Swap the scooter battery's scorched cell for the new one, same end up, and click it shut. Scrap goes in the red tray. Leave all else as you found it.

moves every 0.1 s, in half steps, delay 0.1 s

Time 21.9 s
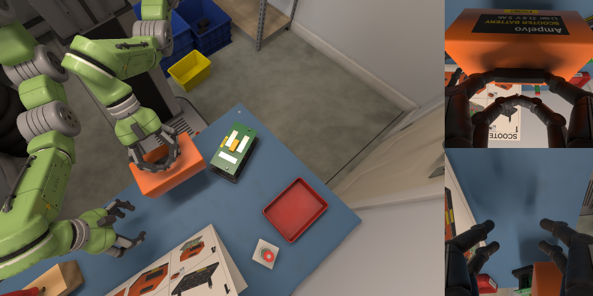C569 R423645249524596512452501588060t518461646i518537647m482537646r482463647e382608310 L452626284525583450588501547063t518539646i518461647m482495640r482505640e441616382

R457484482500512502500t500503500i500501500m500500501r500500501 L492572492498510502500e503528518
R473488489500508502500m500508501r500493501 L500558500498504500500t500479496i500533492m500514493r500486493
Ri500514503 L502538504t500498500i500503500m500502500r500498500
Ri500506501 L502520504t500501500i500499500m500499500r500501500
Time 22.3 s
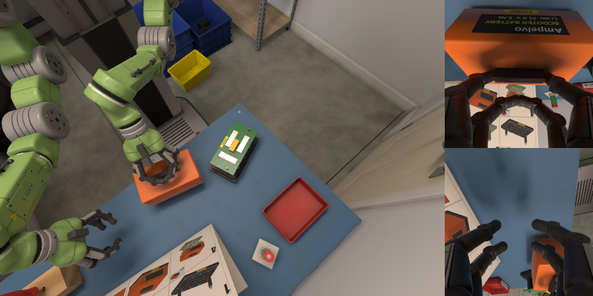C569 R415642245524597510460500592051t518465646i518533646m482532646r482468646e379606308 L450641282522583448591501541064t518540646i518460647m482495641r482505641e441621385

L502508504t500501500i500499500
Lt500502500i500499500m500499499r500501499
Lt500502500i500499500m500498500r500502500
Lt500507500i500493500m500486503r500514503
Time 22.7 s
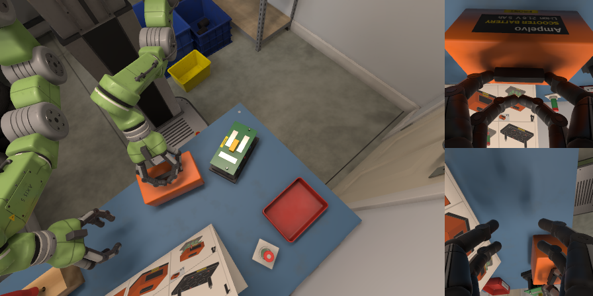C569 R415642245524597510460500592055t518464646i518536647m482536646r482464646e379606308 L450642282522582448591502541069t518543646i518457647m482492641r482507641e442622386

Lt500512500i500487499m500471505r500529505
Lt500513500i500487499m500463505r500537505
R502498504 L502498502t500507500i500493499m500471502r500530502
Lt500501500i500499500m500483501
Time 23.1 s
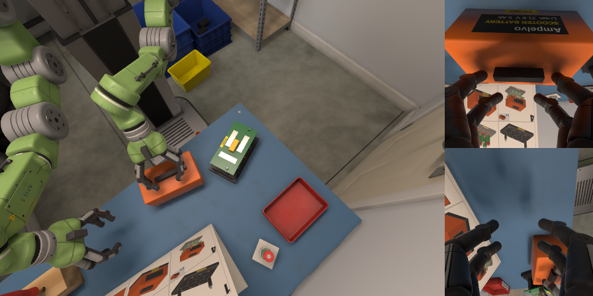C569 R415642245524597510460500592055t518464646i518536647m482536646r482464646e379606308 L450642282522582448591502541094t518555647i518446647m482462647r482537647e442622386

L502500504t500497500i500503500r500508500
Lt500496500i500504500m500497500
Lt500495500i500504500
L500498502i500503500m500499500
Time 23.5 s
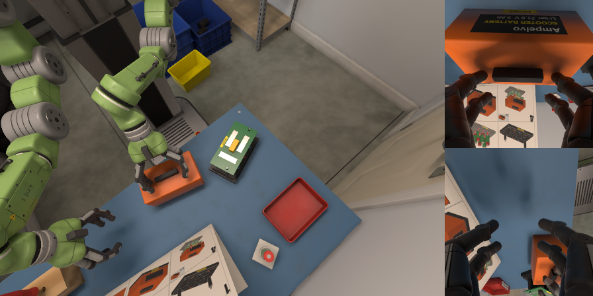C569 R415642245524597510460500592055t518464646i518536647m482536646r482464646e380606309 L451643282522582448591502541088t518552646i518448646m482451647r482550647e442622386

L500498502498500500500m500499500
L500496504496500500500
L502480504
L508464504t500498500i500503500m500502500r500498500
L530462510500502498500t500493500i500508500m500507500r500492500
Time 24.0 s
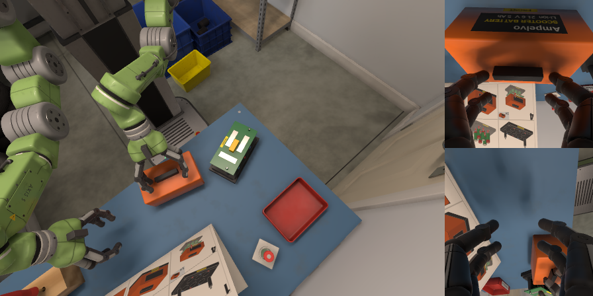C569 R415642245524597510460500592055t518464646i518536647m482536646r482464646e380606308 L451640282522581446591502540084t518550646i518450646m482450647r482550647e442621385

L553470519t500489500i500512500m500512500r500488500
L560478533500504500500t500490500i500512500m500512500r500488500
L554484547500504500500t500493500i500512500m500512500r500488500
L537490556500504500500t500492500i500512500m500512500r500488500
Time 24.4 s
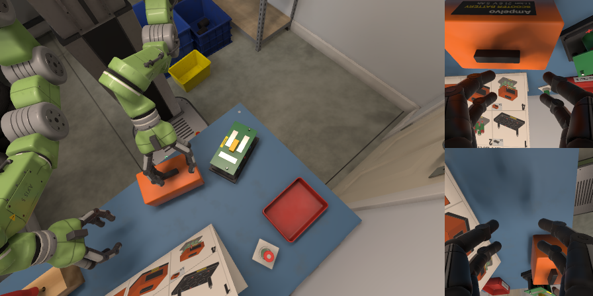C569 R415642245524597511460500592055t518464646i518536647m482536646r482464646e380606308 L460634286521581446592502539064t518540647i518460646m482460647r482540647e445620387

R502496504 L523492561500504500500t500489500i500512500m500512500r500489500
R515494515500504498500 L517496563502504498500t500489500i500505500m500505500r500495500
R534490532500512494500e505498526 L515496563t500495500i500504500m500504500r500496500e501504524
R557484551498520492500 L515496565502502500500i500502500m500503500r500497500
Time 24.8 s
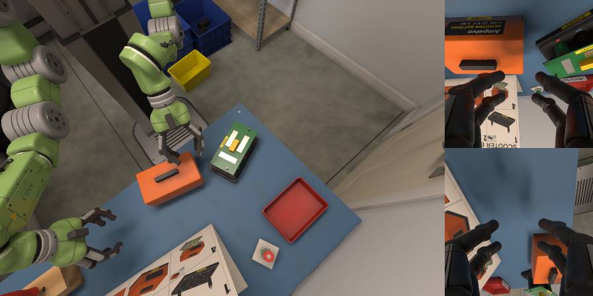C569 R418642247525596510462500593055t518464646i518536647m482536646r482464646e380606311 L467633300519581445594501535039t518527647i518473647m482473647r482527647e446623400

R575480566499526490500 L517496567500504500500t500494498i500511497m500512497r500488497
R588478577499530488500 L517496567t500498499i500502499m500503499r500498499
R592476581501530488500 L515498565502502500500t500499500i500499500m500498500r500501500
R594476583501530486500e511506557 L515498563502504500500
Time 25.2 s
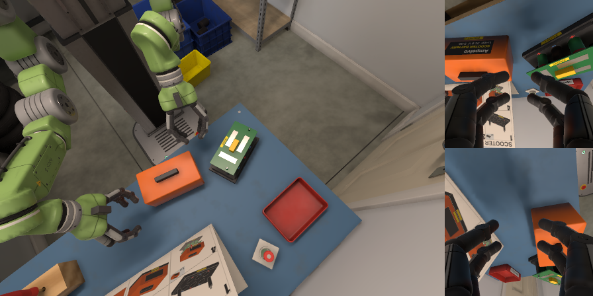C569 R435638260534594502482504598055t518464646i518536647m482536646r482464646e383610324 L471632314518581445594501533029t518524645i518479645m482480645r482521645e445625411

R594478581501532486500e511506555 L515496563t500501501i500497501r500503501
R594482581501532486500e513514549 L515496563500504498500i500499501
R594486581501532486500 L515498563e482494547
R594490581501532486500 L515496563502502500500e480494541
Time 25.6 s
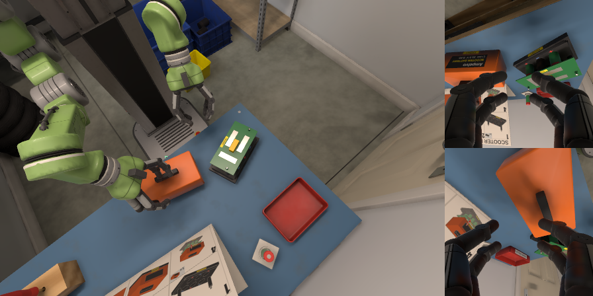C569 R454634275541591494503505600055t518464646i518536647m482536646r482464646e385611333 L474631325517581444595501530034t518525646i518475646m482475646r482525646e443625420

R594496581501530486500 L515496563502504500500
R594502581501530486500 L515498563
R594498581499532486500 L515496561502504500500
R588498579499530486500 L513496557
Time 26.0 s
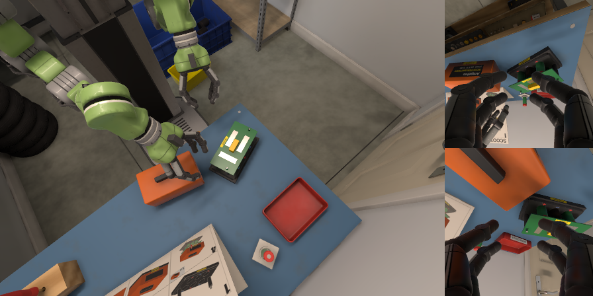C569 R478633294547586482531503595055t518464646i518536647m482536646r482464646e391615343 L478630341515582444596501527034t518525647i518475647m482475646r482525646e436624430

R582500572499528488500 L509498549500502500500
R565500557499522490500 L504498530
R544498540500514492500
R521500519500506496500
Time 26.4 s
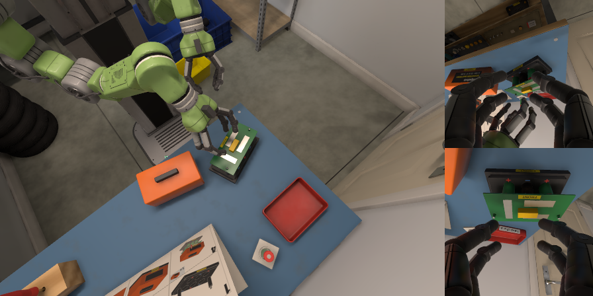C569 R493632307549583472547501588055t518464646i518536647m482536646r482464646e397615347 L480630349514582444597501526034t518525647i518475647m482475646r482525646e431623433

hold
hold
hold
hold
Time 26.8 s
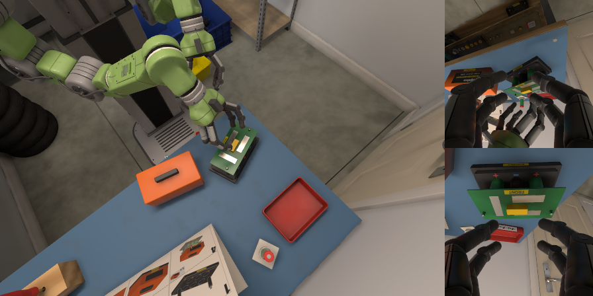C569 R496633309550582471550500587055t518464646i518536647m482536646r482464646e399615347 L480630349514582444597501526034t518525647i518475647m482475646r482525646e431623433

hold
hold
R496500500 L496500500
hold
R496498500
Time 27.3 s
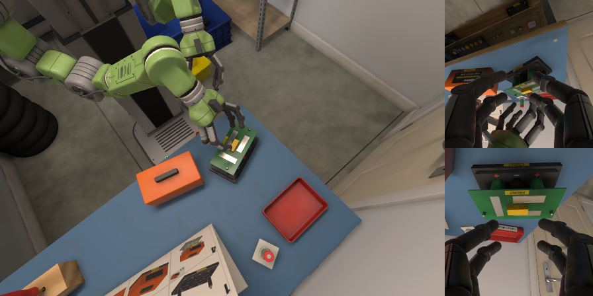C569 R496633309550582471550500587055t518464646i518536647m482536646r482464646e399615347 L480630349514582444597501526034t518525647i518475647m482475646r482525646e431623433

hold
hold
R512516493
R525530483
R525534483500502498500
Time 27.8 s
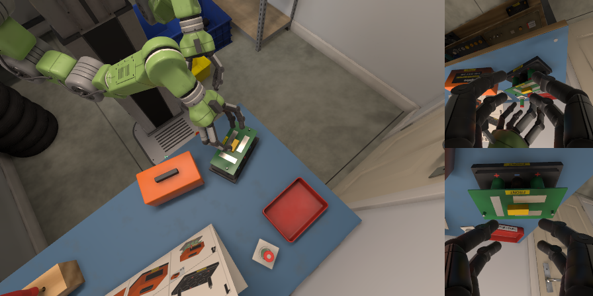C569 R497634308550582471550500587055t518464646i518536647m482536646r482464646e399615347 L480630349514582444597501526034t518525647i518475647m482475646r482525646e431623433

R519534489t500503500i500497500m500497500r500503500
R508534494t500508500i500491500m500492500r500508500
R500526500t500512500i500488500m500488500r500512500
R496514502t500512500i500488500m500488500r500512500
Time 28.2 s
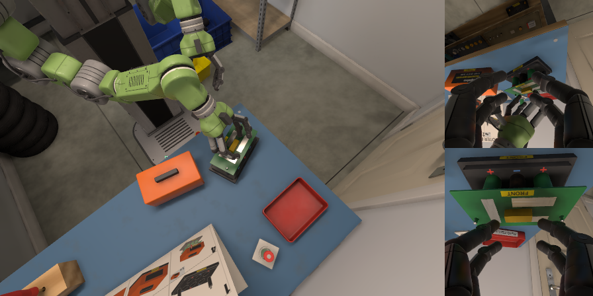C569 R502643305550582471550500586046t518469647i518531647m482532646r482469646e401617346 L480630349514582444597501526034t518525647i518475647m482475646r482525646e431623433

R498504500500500500500t500504499i500494498m500495499r500505499
Rt500513495i500480493m500483494r500517494
Rt500524490i500465484m500469486r500531486
Rt500530486i500458478m500465481r500535481
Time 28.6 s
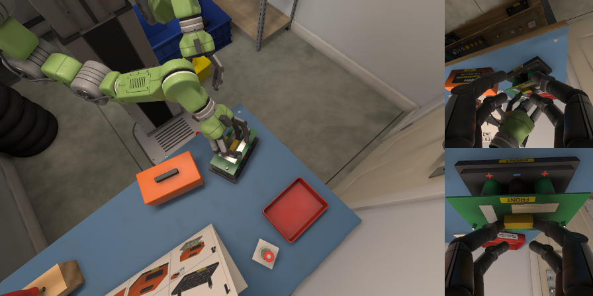C569 R502644306549582471550500586035t518475646i518526646m482516643r482484643e401617346 L480630349514582444597501526034t518525647i518475647m482475646r482525646e431623433

Rt500528487i500459479m500478488r500522488
Rt500529488i500459480m500483492r500517492
Rt500527490i500462483m500486494r500514494
Rt500525491i500464484m500488495r500513495
Rt500524491i500466486m500489495r500511495
R498494502t500521493i500469489m500493497r500507497
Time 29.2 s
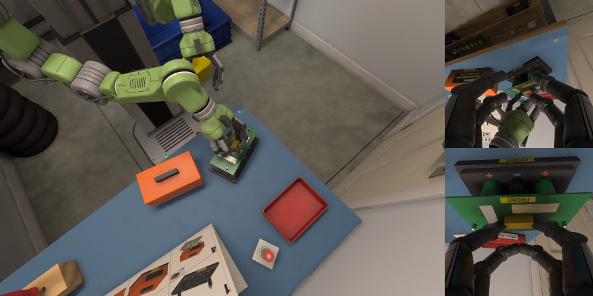C569 R502644305550582471550500586033t518476646i518525646m482506640r482495640e401617346 L480630349514582444597501526034t518525647i518475647m482475646r482525646e431623433

R498480502t500519494i500472490m500495498r500505498
R496464500t500518495i500474491m500496499r500503499
R486458491t500517495i500476492m500498499r500502499
R475462479500502500500t500515495i500478493m500500501r500499500 L498500498
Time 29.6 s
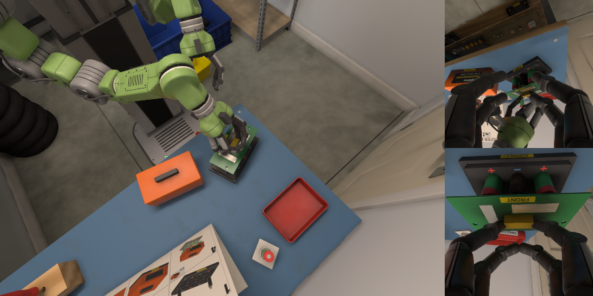C569 R501639305550582471550500586034t518475647i518525647m482507641r482494641e402616346 L480630349514582444597501526034t518525647i518475647m482475646r482525646e431623433

R452472457500506500500t500513496i500481494m500502501r500498501 L507502480e521508481
R433480438500510500500t500512496i500483495m500504501r500496501 L520508459502500498500
R418484422500510500500t500511497i500484496m500504501r500496502 L536514432
R410482413500512500500i500485496m500504501r500496501 L547516410
